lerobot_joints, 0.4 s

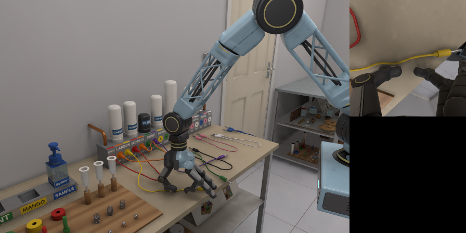R joints -33 39 -18 111 26 37 160, 622 208 815, -7 5 -100, -96 -29 5, 27, tips 0 -26 157, 30 124 158, 0 24 160, -30 124 157. Torso joints 454. Base. Camera 244 987 1415, 43 -84 -33, -89 -46 0
{"j1.pos": -33.1, "j2.pos": 39.0, "j3.pos": -18.4, "j4.pos": 111.4, "j5.pos": 25.9, "j6.pos": 37.1, "j7.pos": 160.1, "grip.pos": 18, "thumb_x.pos": 0.0, "thumb_y.pos": -25.8, "thumb_z.pos": 157.4, "index_x.pos": 30.3, "index_y.pos": 123.7, "index_z.pos": 157.6, "middle_x.pos": 0.0, "middle_y.pos": 24.2, "middle_z.pos": 159.9, "ring_x.pos": -30.3, "ring_y.pos": 124.2, "ring_z.pos": 157.1, "t1.pos": 453.9, "forward.pos": 0.0, "left.pos": 0.0, "turn_left.pos": 0.0}

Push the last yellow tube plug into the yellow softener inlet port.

{"j1.pos": -32.7, "j2.pos": 38.3, "j3.pos": -18.1, "j4.pos": 111.6, "j5.pos": 25.2, "j6.pos": 37.5, "j7.pos": 158.6, "grip.pos": 17, "thumb_x.pos": 0.0, "thumb_y.pos": -26.2, "thumb_z.pos": 157.5, "index_x.pos": 30.3, "index_y.pos": 124.2, "index_z.pos": 157.1, "middle_x.pos": 0.0, "middle_y.pos": 23.5, "middle_z.pos": 159.8, "ring_x.pos": -30.3, "ring_y.pos": 124.7, "ring_z.pos": 156.7, "t1.pos": 454.1, "forward.pos": 0.0, "left.pos": 0.0, "turn_left.pos": 0.0}
